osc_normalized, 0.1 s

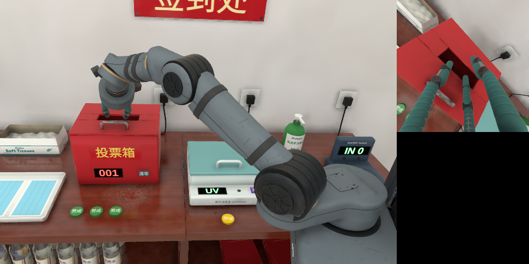R 737 -305 245, 35 -60 -72, 17 -72 68, 54. Camera 276 561 736, 17 -84 -51, -97 -23 5

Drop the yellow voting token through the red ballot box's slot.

[-0.017, 0.010, 0.059, 0.016, -0.025, 0.000, 0.16]
